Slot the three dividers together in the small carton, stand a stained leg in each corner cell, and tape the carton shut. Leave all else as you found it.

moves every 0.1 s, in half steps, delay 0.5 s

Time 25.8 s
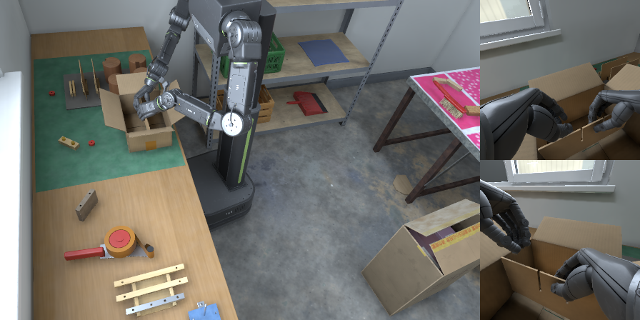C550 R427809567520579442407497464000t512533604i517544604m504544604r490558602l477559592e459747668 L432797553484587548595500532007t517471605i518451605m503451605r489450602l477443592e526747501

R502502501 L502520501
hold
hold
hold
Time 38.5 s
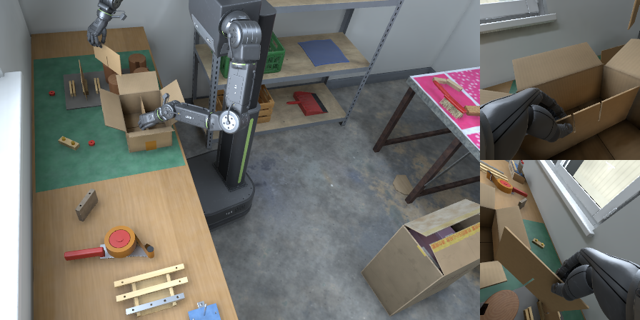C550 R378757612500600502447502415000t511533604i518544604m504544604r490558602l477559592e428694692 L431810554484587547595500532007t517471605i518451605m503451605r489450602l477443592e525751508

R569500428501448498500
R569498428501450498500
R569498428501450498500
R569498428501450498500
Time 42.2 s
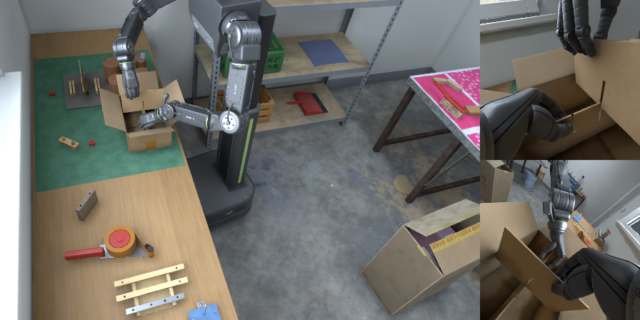C550 R419786570499600503538504408000t512533604i518544604m504544604r490558602l477559592e421728660 L431810554484587547595500532007t517471605i518451605m503451605r489450602l477443592e525751508

R502528501
R503516499
hold
hold
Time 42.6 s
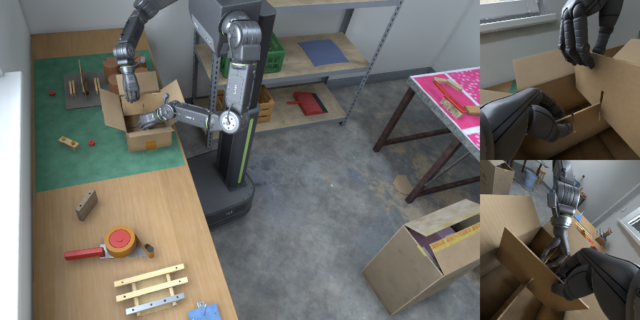C550 R419793570499600503538503408000t512533604i518544604m504544604r490558602l477559592e422730659 L431810554484587547595500532007t517471605i518451605m503451605r489450602l477443592e525751508

hold
hold
R502502501
R502504501
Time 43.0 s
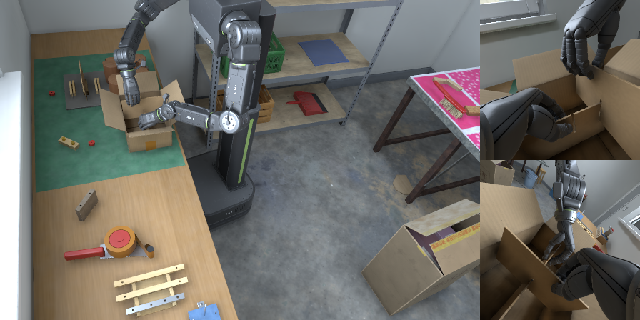C550 R419795570499600503538504408000t512533604i518544604m504544604r490558602l477559592e423731658 L431810554484587547595500532007t517471605i518451605m503451605r489450602l477443592e525751508

R503504499
R503504499
R503506499
hold
R502504501
R502504501
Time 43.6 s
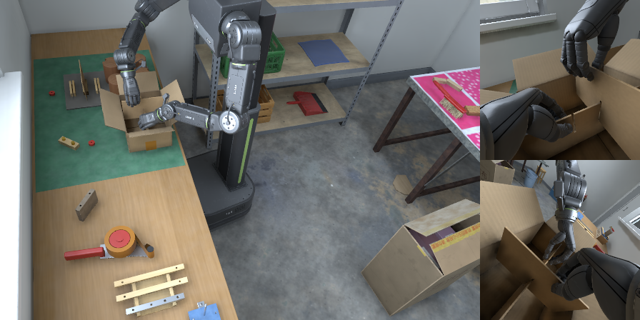C550 R419796570499600503538504408000t512533604i518544604m504544604r490558602l477559592e423731658 L431810554484587547595500532007t517471605i518451605m503451605r489450602l477443592e525751508

hold
hold
hold
hold
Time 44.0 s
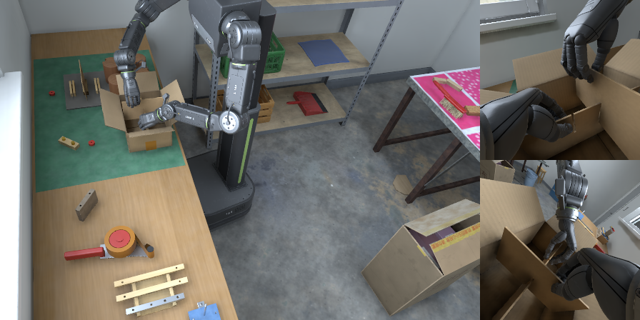C550 R419797570499600503538504408000t512533604i518544604m504544604r490558602l477559592e423732658 L431810554484587547595500532007t517471605i518451605m503451605r489450602l477443592e525751508

R503502499
R503508499
R502520501
R502530501
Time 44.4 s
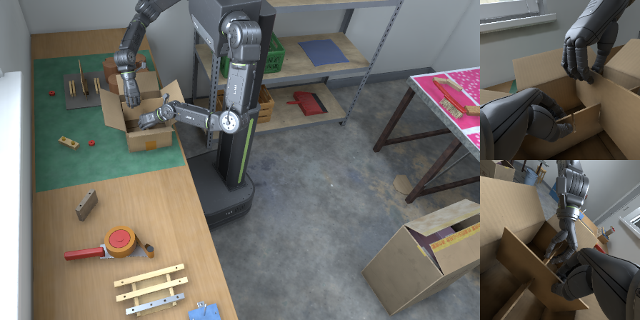C550 R419798570499600503538504408000t512533604i518544604m504544604r490558602l477559592e423732658 L431810554484587547595500532007t517471605i518451605m503451605r489450602l477443592e525751508

R502538501
R502544501
R503544499
R503542499
R503534499
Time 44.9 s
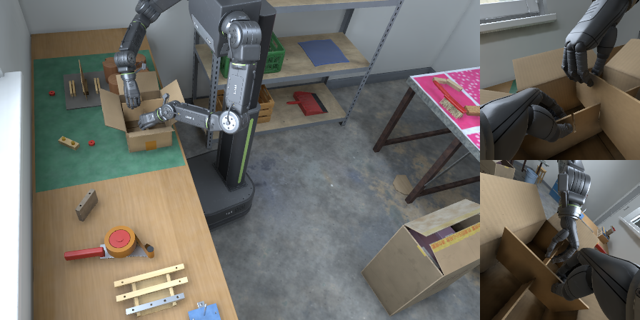C550 R419800570499600503538504408000t512533604i518544604m504544604r490558602l477559592e424733657 L431810554484587547595500532007t517471605i518451605m503451605r489450602l477443592e525751508

R503524499
hold
hold
hold
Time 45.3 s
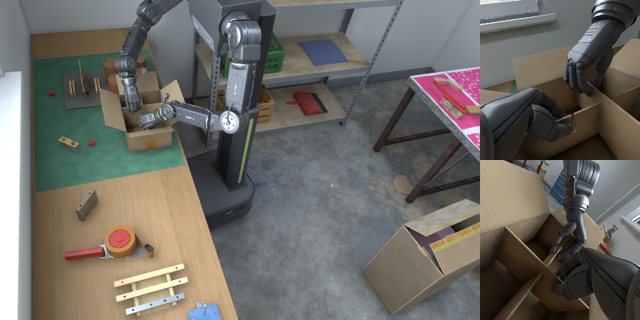C550 R419807570499600504538504408000t512533604i518544604m504544604r490558602l477559592e425735655 L431810554484587547595500532007t517471605i518451605m503451605r489450602l477443592e525751508

R502500501
hold
hold
hold
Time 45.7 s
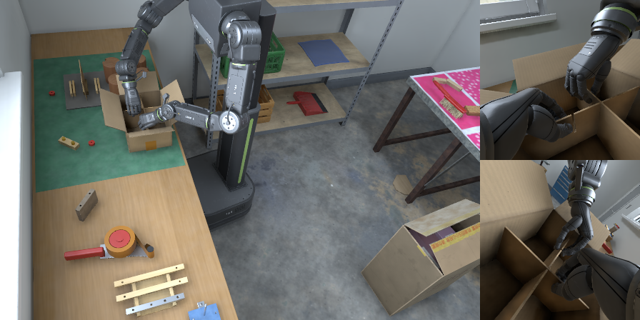C550 R419810570499600503538504408000t512533604i518544604m504544604r490558602l477559592e426736654 L432810554484587547595500532007t517471605i518451605m503451605r489450602l477443592e525751508

hold
R501500503
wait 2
R502502501t500501500i500498500m499500501
hold
Ri500497500m499500501
Rt501504499i500496499
Rt500495500i500504500m499507500
Rt499487499i499507501m500508500
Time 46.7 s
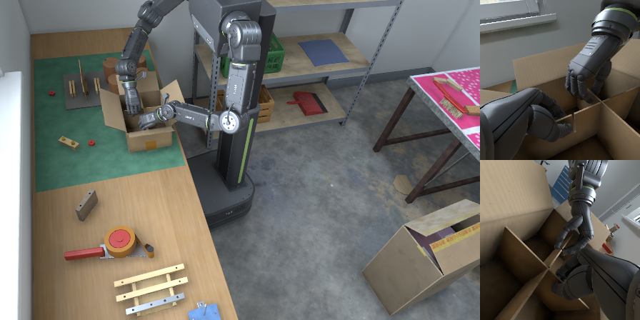C550 R419810570499600503538504408000t511532605i518545605m503544604r490558602l477559592e426736654 L432810554484587547595500532007t517471605i518451605m503451605r489450602l477443592e525751508

Rt500489497i498507500m500508499
Rt499489499i499507500m500508500
Rt499498500i500507500m501505501
Rt500501501i501505500
Rt500504501
hold
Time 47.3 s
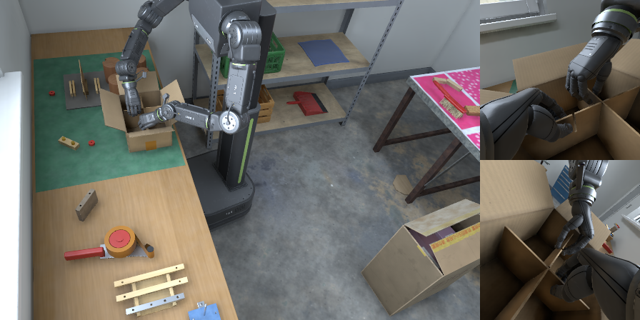C550 R419811570499600504538504408013t511524605i517549606m502551605r490558602l477559592e426737654 L431810554484587547595500532007t517471605i518451605m503451605r489450602l477443592e525751508

hold
hold
R503488499 L503490499e496494492
R503474499 L503478499e499492487
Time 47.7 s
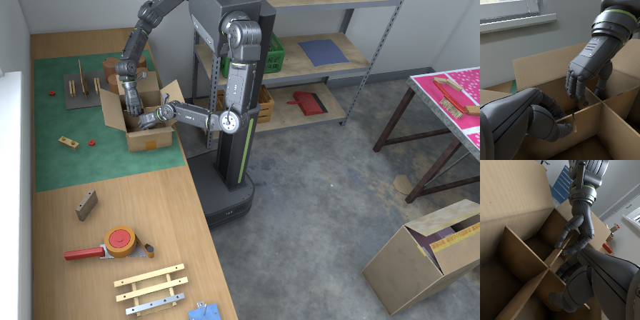C550 R419811570499600503538504408023t511521604i517556605m503557605r490558602l477559592e426737654 L431810554484587547595500532007t517471605i518451605m503451605r489450602l477443592e525751508

R502448501 L505458496e502488480
R502424501 L507442490e508486471
R503400499 L518426471500498500500e517474454
R502386501 L528416449
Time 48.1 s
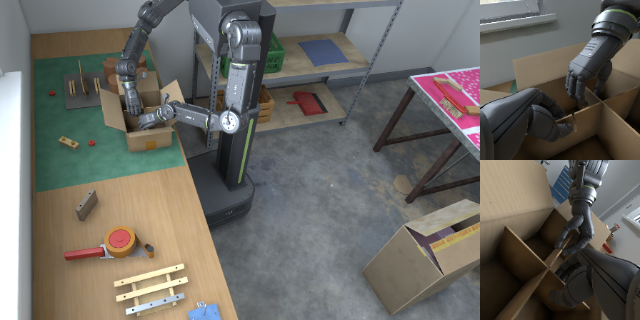C550 R419810570499600503538504408022t511522605i517556605m503557605r490558602l477559592e426736654 L432810554484587547595500532007t517471605i518451605m503451605r489450602l477443592e525751507

R493376507500506500500 L537412428
R480378518500514500500 L542412417
R462402534500526500500 L542418422
R446434548498538499500 L538428431
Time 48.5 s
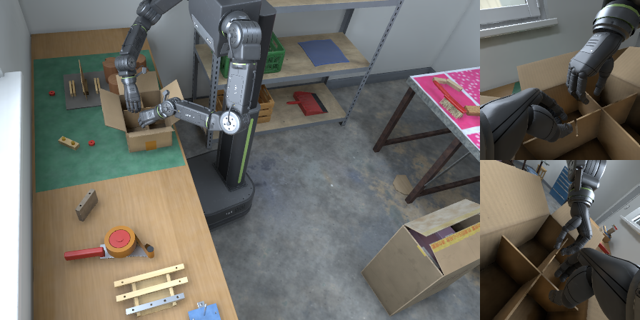C550 R419800570499600503538504408022t511522605i517556605m503557605r490558602l477559592e424733657 L432802552484587547595500533007t517471605i518451605m503451605r489450602l477443592e526748503

R433466558498544499500 L530448450
R425486563498548499500e506460555 L519464465
R424494564500550500500 L511478481
R421498565499550502500
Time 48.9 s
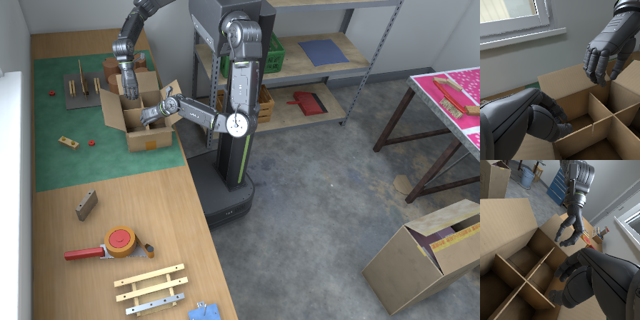C550 R415781573499600503530504405022t511522605i517556605m503557605r490558602l477559592e421726664 L439787539483587547594500533007t517471605i518451605m503451605r489450602l477443592e533740491

R424500564499550502500
R424502564499550502500
R424502564499550502500
R424502564499550502500
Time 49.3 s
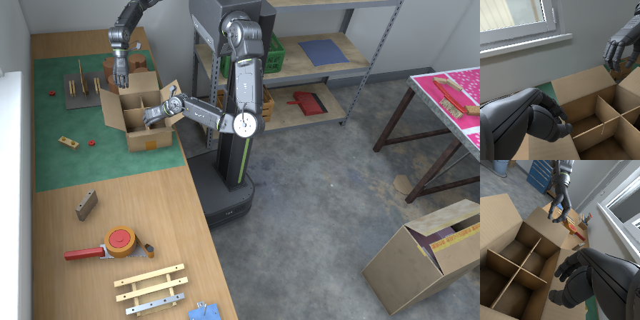C550 R405778581500600503508503400022t511522605i517556605m503557605r490558602l477559592e422719672 L442782533484587547594500533007t517471605i518451605m503451605r489450602l477443592e537733485

R424502564499550502500 L502500501500498500500
R424502564499550502500
R425502563499550502500
R424500564499550502500
